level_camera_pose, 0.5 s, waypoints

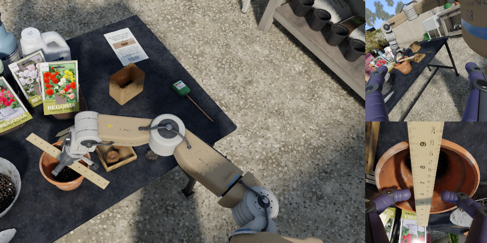R -188 1133 556, -29 94 17, -50 0 -87, 45, tips 0 -31 130, 0 30 131. L 22 952 -33, 18 14 97, 89 40 -23, 126, tips 0 75 146, 0 -74 147. Camera 1260, 14 82 55, 99 -17 0
R453783389471594517450500413045t500500500i500500500 L506738242518514597589540477126t500500500i500500500

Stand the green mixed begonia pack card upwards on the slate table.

R453778389469593518450500413109t500467516i500541516
